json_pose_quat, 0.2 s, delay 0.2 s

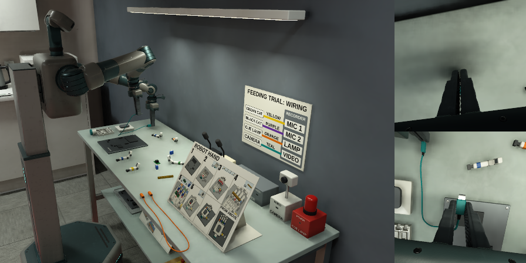R 556 185 972, 10 0 -99, -3 -100 0, 16. L 711 301 832, 0 0 -100, -4 -100 0, 3. Base. Camera -294 -1851 1638, 51 79 -34, 84 -54 1
{"right": {"position": [0.556, 0.185, 0.972], "rotation": [0.000, 0.998, -0.016, 0.052], "gripper": 0.016}, "left": {"position": [0.711, 0.301, 0.832], "rotation": [0.001, -1.000, 0.018, 0.000], "gripper": 0.003}, "base": [0.000, 0.000, 0.000]}

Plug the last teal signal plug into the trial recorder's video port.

{"right": {"position": [0.528, 0.200, 1.000], "gripper": 0.000}, "left": {"position": [0.710, 0.336, 0.935], "rotation": [-0.001, -1.000, 0.014, -0.010], "gripper": 0.000}}
